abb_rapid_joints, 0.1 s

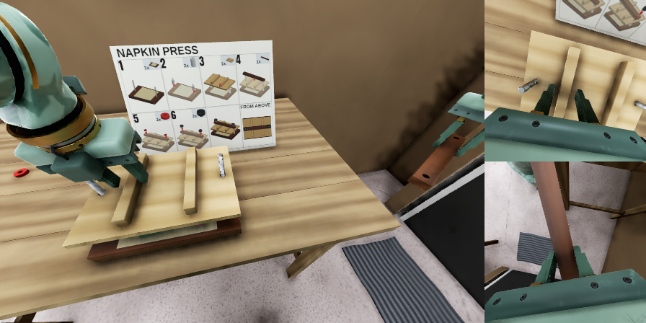R joints 92 82 -51 69 158 -157 -57, 448 -608 78, -9 19 -98, 92 39 -1, 33. L joints 137 44 -95 126 137 -107 116, 467 153 118, 20 -1 -98, -1 -100 1, 40. Torso joints 143. Base. Head -12 46. Camera 242 -16 353, 68 -14 -72, -20 -98 0
T_ROB_R: MoveAbsJ [91.6,81.5,-51.3,68.7,157.8,-157.3,-56.5], vmax, fine, tool0;
T_ROB_R: g_MoveTo 33.2;
T_ROB_L: MoveAbsJ [136.6,43.6,-94.6,126.1,137.0,-106.8,115.6], vmax, fine, tool0;
T_ROB_L: g_MoveTo 39.6;
Set_torso [142.6];
Set_base [0.0,0.0,0.0];
Set_head [-11.6,45.7];

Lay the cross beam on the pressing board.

T_ROB_R: MoveAbsJ [90.6,83.4,-51.8,75.5,159.0,-153.9,-53.7], vmax, fine, tool0;
T_ROB_R: g_MoveTo 0.5;
T_ROB_L: MoveAbsJ [141.9,42.9,-93.9,123.3,144.0,-109.5,114.9], vmax, fine, tool0;
Set_base [0.0,-0.1,0.0];
